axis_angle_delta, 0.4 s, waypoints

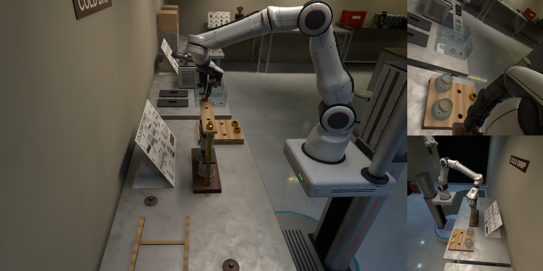R 537 -319 359, 1 -2 -100, -46 -89 1, 5, tips 18 51 176, 31 69 172, 11 86 177, -14 61 80, -31 59 72. Base. Camera 622 829 840, -7 -85 -53, -100 6 3

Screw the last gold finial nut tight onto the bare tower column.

position: -0.4 0.3 -0.7; rotation: 0.95 0.21 -0.24 1.3; gripper: 2.5; thumb: 0.2 -1.2 0.0; index: 0.2 1.9 0.3; middle: -0.1 1.3 0.1; ring: 0.0 0.0 0.4; little: 0.0 0.0 0.4
base: 0.0 0.0 0.0
